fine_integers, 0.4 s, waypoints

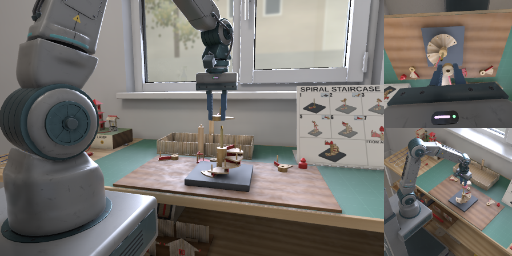R 445 -192 185, 0 0 -100, -5 100 0, 25. Base. Camera -253 -333 272, 94 29 -17, 29 -96 -1
44511,-19166,18511,-848,31366,-6,2488,0,0,0

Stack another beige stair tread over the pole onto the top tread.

43134,-20689,18133,-880,31362,-9,1388,1,0,4
